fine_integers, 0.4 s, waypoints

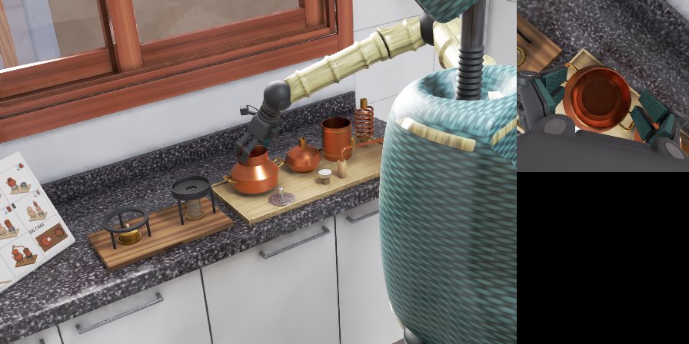R 863 -264 1062, 53 6 -85, 10 -99 0, 110. Base. Camera -417 1027 1896, 62 -64 -45, -74 -66 -9
86318,-26414,106172,-29865,-1490,-8548,10972,0,0,0

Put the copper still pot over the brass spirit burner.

86314,-26581,104492,-29859,-1486,-8564,10926,1,0,3
